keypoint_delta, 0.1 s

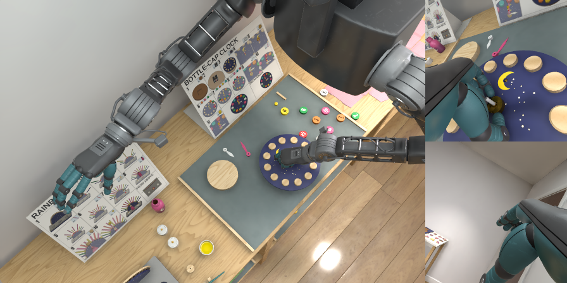R -329 790 232, -40 67 -62, -44 -74 -52, 96, tips 15 -12 123, 21 106 124, 4 106 125, -13 107 122. L 184 1399 536, 1 100 1, 100 -1 -10, 18, tips 17 -24 107, 17 -70 108, 6 -44 74, -10 -40 66. Base. Camera 1439, -7 91 41, 100 8 0

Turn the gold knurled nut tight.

R500500500500501501500501501t500500500i500500500r500500500 L501500504502500513497500479t501500500i500500500m500500500r500500500 B500500500
